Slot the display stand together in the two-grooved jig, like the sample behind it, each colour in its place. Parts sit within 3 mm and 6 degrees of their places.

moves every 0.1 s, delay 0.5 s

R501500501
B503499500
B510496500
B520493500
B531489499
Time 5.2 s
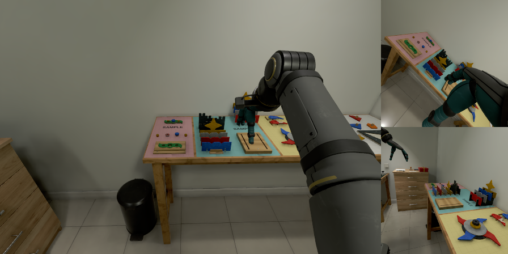C530 R539563356500600500495500600081t513490603i518589604m503590605e539554261

B541485499
B549482499
R501500501 B556480499
B561478499
B565477499
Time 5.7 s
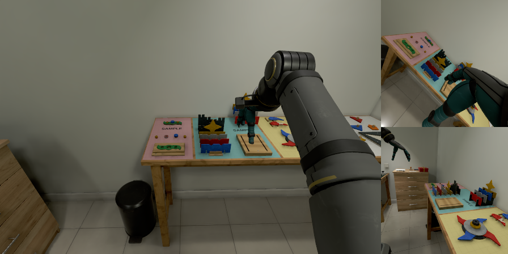C529 R540563357500600500496500600081t513490603i518589604m503590605e539553261

B567476498
B567476498
B565476499
B562478499
B558479499
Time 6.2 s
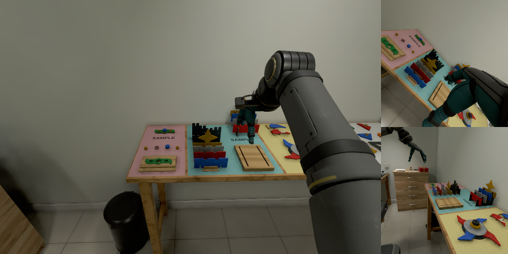C530 R539564357500600500496500600081t513490603i518589604m503590605e538555262

B552482499
B544484499
B534488499
B524491499
B514495500
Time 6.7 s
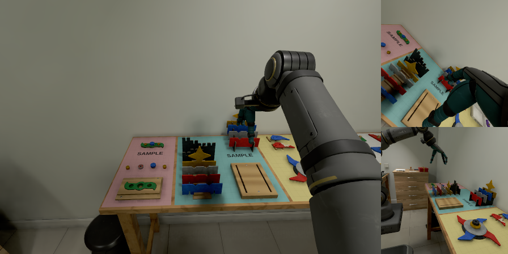C530 R536566359500600500496500600081t513490603i518589604m503590605e535557262

hold
hold
hold
hold
hold
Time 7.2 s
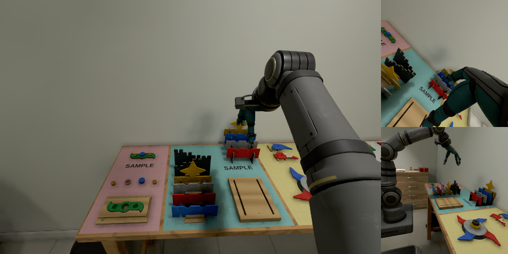C530 R540564356500600500495500600081t513490603i518589604m503590605e541554260

hold
Ri498500500m500490501
Ri497500500m500463490
Ri496500500m501451469
Ri497500500m502464462
Rm501484471
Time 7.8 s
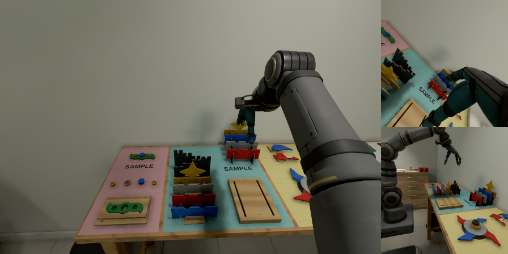C530 R540564355500600500495500600081t513490603i518589604m503590605e541554261

hold
Rm500498494
Rm500499496
R499502502t500505501i499496501
R495506506t500509500i499491499
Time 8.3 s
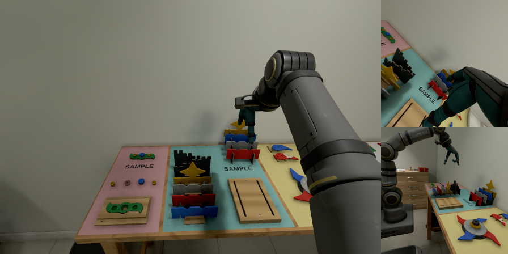C530 R540564355500600500495500600062t513490603i514589604m505539573e541554261

R487513512t500511496i500488495
R477523520t500513489i500487487
R469531527t500512487i500489488
R462538532501501500500t500511491i500490493
R460541535503503500500t500510495i501490497
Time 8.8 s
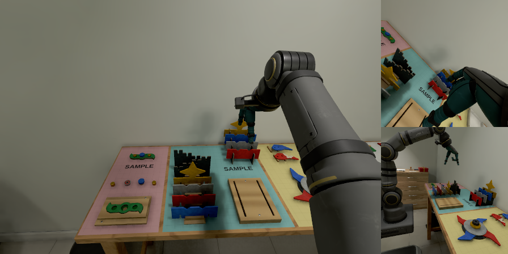C530 R540564356500600500495500600056t513492604i513586605m505536563e541554261

R458543535504504501500t501510498i501490499
R458544535504505501500t502511499i502488500
R458544535504505501500t501508500i501490501
R459544535505504501500i501495500
R459545534505504501500t500505500i500496500
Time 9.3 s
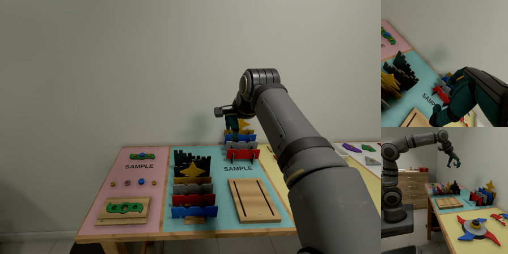C530 R530574364500600500496500600027t513512592i513566592m505536562e540555264

R461544533505504500500t500501500i500498499
R464542530t500501498i501492497m500500499
R470537525503502500500t500500499i500499500m500501500
R480529517t500501499i500499499
R488519510501501501500t501507497i501495497m500500499
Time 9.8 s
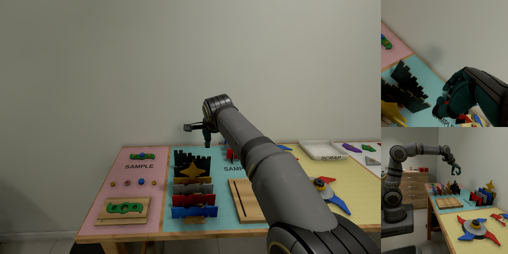C530 R515590376500600505502495600008t514524591i515552592m505536562e537556273

R494510505t500502501i500501501m500500501
Rt500503500i500498500m500500499
Rt500499502i499504502m500500501
hold
hold
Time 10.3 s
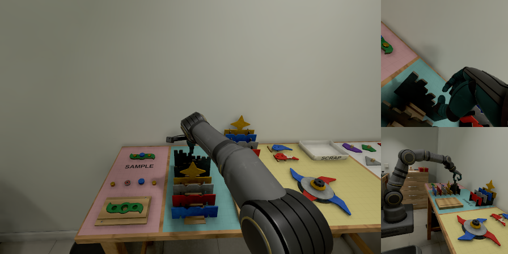C530 R501606388500600509506491599003t514527589i515549591m505537562e532559284

hold
hold
R502499500
hold
hold
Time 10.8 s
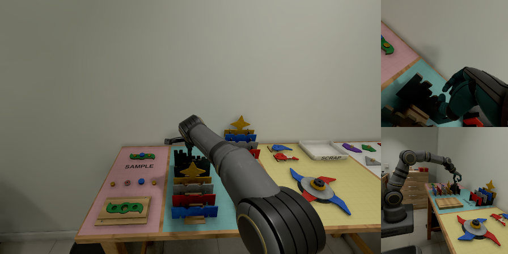C530 R500608389499600509506491599001t515529590i515550591m505536562e531560285

hold
hold
R501502501
R501506500
R501514500
R501520500
R501518500
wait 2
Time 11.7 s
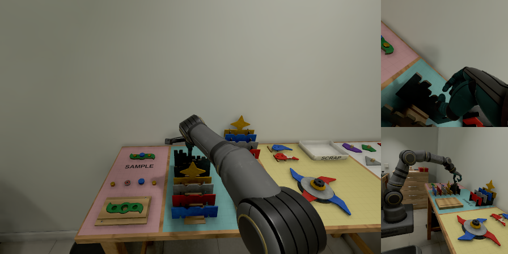C530 R501608389499600509506491599001t515529590i515550592m505536562e531560285

hold
hold
hold
R501500500t500505500i501495500
R501501500
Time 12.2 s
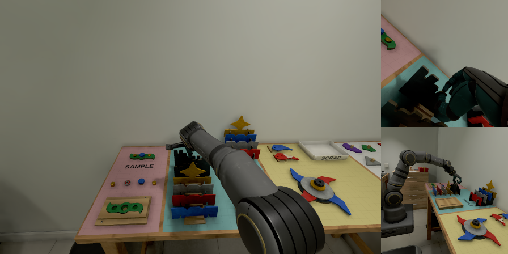C530 R501614389499600509506491599001t515529590i515550592m505536562e531560286

Rt500505500i501495500
R501501500t500499500i500499500
Rt501505497i501494496m500500499
R501499501t502511493i502489492m500500497
R500492501t502515490i503486490
R500483501500502500500m500500497
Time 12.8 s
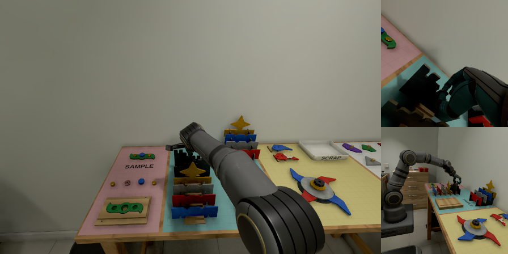C530 R501614389499600509506491599000t515533591i516547592m505536562e531560286

R500468500500507499500t502516490i503485490m500500497
R501455500500513499500
R501447500499518499500m500500497
R501445500499522499500
R504446498499524499500
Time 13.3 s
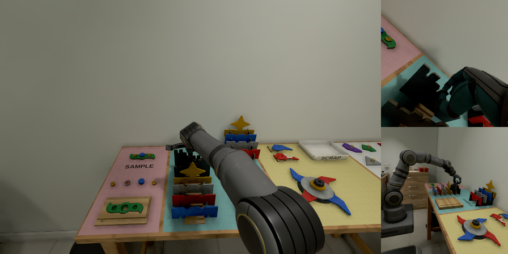C530 R501613389499600509506491599000t515533590i516546591m505536560e531560286

R509450495499525499500m500500498
R521459489499526499500
R531470483499526499500
R540483478499526499500m500501499
R545493476499525499500
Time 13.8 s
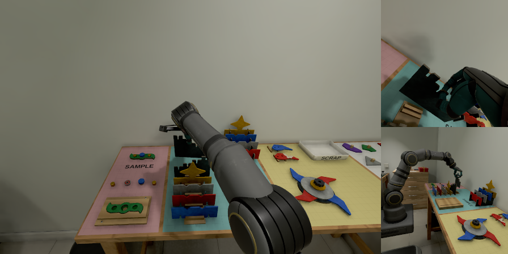C530 R501596389502600508525491596000t514533590i516546592m505536556e529561287

R547501475499525499500
R547506475499525499500
R547509475499526498500
R546512475499525498500
R546514475499525498500
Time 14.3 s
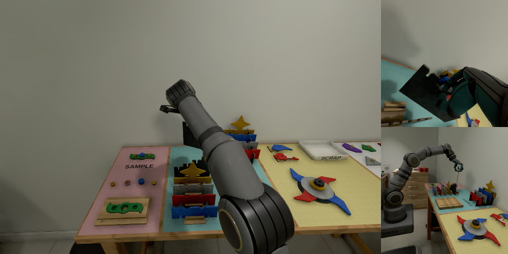C530 R510583383506600506556492582000t514533590i516546592m505537554e525564290

R546515476499525499500
R546516476499526499500
R545518477499526499500
R544519476498526499500
R544520477498525499500
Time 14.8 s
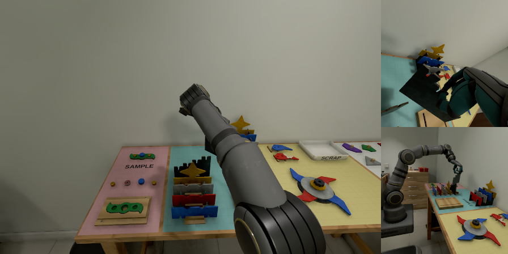C530 R528585374509600502580491559000t514533590i516546592m505537553e530560284

R544521477499525499500
R543523477499525499500
R543525477499523499500
R540525478499519499500
R533522483499513499500
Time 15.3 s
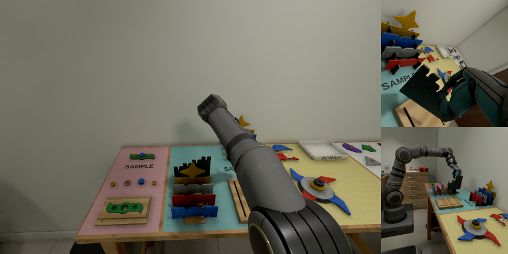C530 R546592364510599498595491528000t514533590i516546592m505537553e533558279

R523518488
R513512493
hold
hold
hold
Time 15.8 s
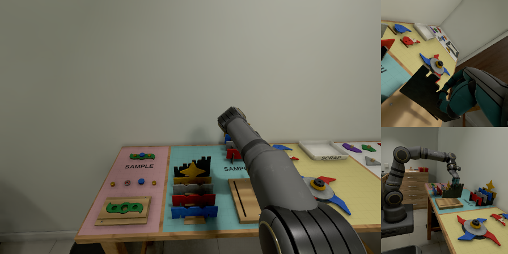C530 R562602355510599494599490498000t514533590i516546592m505537553e536557278

hold
hold
hold
R500500501
hold
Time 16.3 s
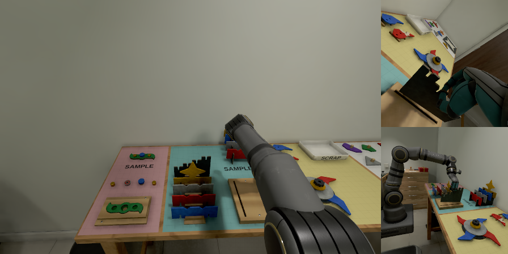C530 R566605353510599493599489494000t514533590i516546592m505537553e537557277

hold
R500501501501501500500
R500502501502502499500
R500505501
R500507500
R500509500
R500510501
R500511503
R500510505
R500510504501500500500
R501509501503500500500
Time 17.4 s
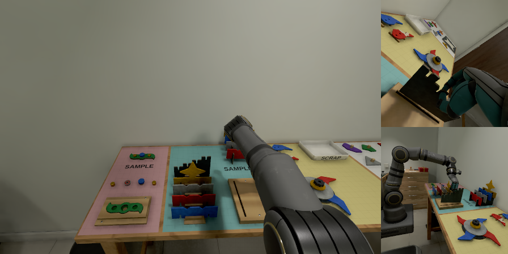C530 R566607353511599494599489493000t514533590i516546592m505537553e537557277

R501510496505500500500
R501510493508500501500
R500508494
hold
hold
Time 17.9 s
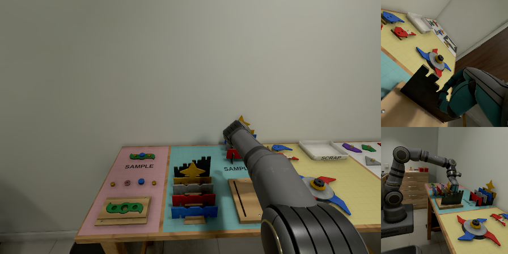C530 R566611354511599494599489493000t514533590i516546592m505537553e536557278

hold
hold
R501500501t502508495i502492495
Rt500500499i500499500
Rt500499500i498501500
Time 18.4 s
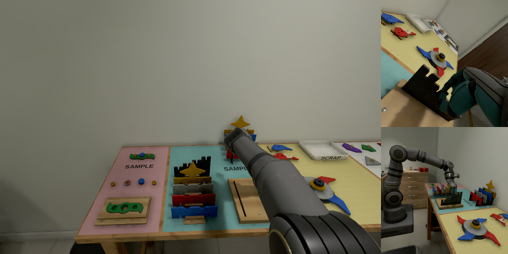C530 R566614353510599502599490492000t514533590i516546592m505537553e538556274

R501501501t499498500i496502500
Rt500498501i499503500
R500498500t500497500i500503500
R500492500500498500500
R499484501500495500500i499502500m500499504
